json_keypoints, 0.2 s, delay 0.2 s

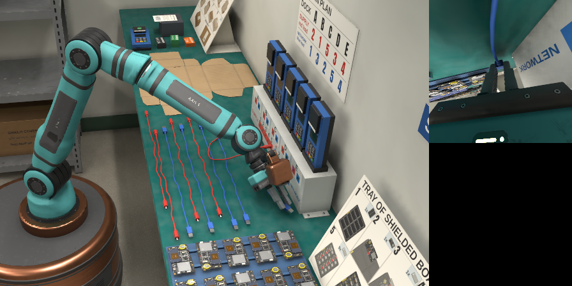R 799 -518 35, 40 -65 -65, 90 42 14, 14. Base. Camera 306 -1656 1098, 19 80 -57, 98 -21 3
{"arm": {"points": [750.8, -440.8, 112.5, 784.0, -525.3, 32.2, 814.4, -511.2, 37.1]}, "base": [0.0, 0.0, 0.000]}

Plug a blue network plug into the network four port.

{"arm": {"points": [694.0, -425.4, 135.0, 753.3, -494.4, 56.2, 768.3, -481.2, 58.4]}, "base": [-0.1, 0.0, 0.000]}
